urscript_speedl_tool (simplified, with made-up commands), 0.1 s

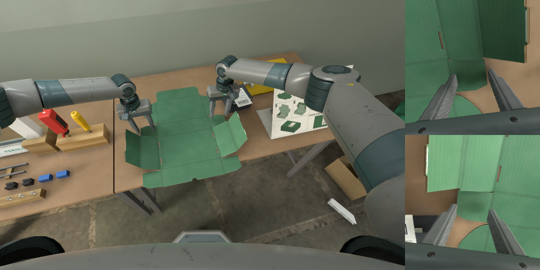R 80 685 577, -5 100 -1, -98 -5 -22, 60. L -264 704 501, 5 100 1, -98 5 -21, 60. Base. Head 0 56. Camera 737, 0 83 55, 100 0 0

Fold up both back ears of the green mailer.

right: speedl(in_tool([-0.002, -0.026, 0.091, 0.00, 0.00, 0.00]), a=5)
right: rq_move(135)
left: speedl(in_tool([0.000, -0.020, 0.035, 0.00, 0.00, 0.00]), a=5)
left: rq_move(135)
set_base([0.000, 0.000, 0.00])
set_head([0.00, 0.00])
